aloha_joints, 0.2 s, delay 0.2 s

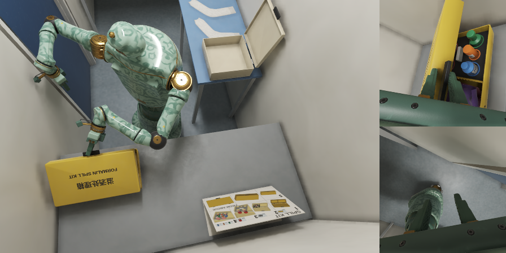R joints 118 97 -99 136 136 -120 96, 321 -395 165, 0 0 -100, -26 -97 0, 46. L joints 88 9 -80 104 63 -122 56, 584 -23 208, 84 0 -55, -51 -38 -78, 23. Torso joints 261. Base. Camera 654 485 1304, -36 -10 -93, -44 90 7
[1.533, 0.156, -1.392, 1.811, 1.105, -2.121, 0.981, 0.21, 2.068, 1.688, -1.722, 2.374, 2.370, -2.100, 1.676, 0.41, 0.261, 0.000, 0.000, 0.000]

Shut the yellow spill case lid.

[1.433, 0.055, -1.636, 1.783, 0.867, -2.246, 1.141, 0.24, 2.069, 1.688, -1.721, 2.375, 2.372, -2.102, 1.677, 0.41, 0.261, 0.000, 0.000, 0.000]
